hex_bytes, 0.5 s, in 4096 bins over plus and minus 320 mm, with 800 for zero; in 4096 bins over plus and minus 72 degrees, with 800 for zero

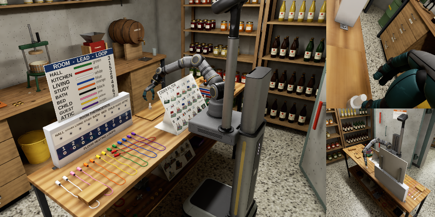R -131 728 1672, 3 99 -13, -97 0 -25, 35, tips 12 16 105, 20 63 106, 6 63 106. Base. Camera 823, -2 44 90, 100 4 0

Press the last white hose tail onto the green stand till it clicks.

7DD7FC91A7FE7FF80E8FC800800800800800800800800800800800800
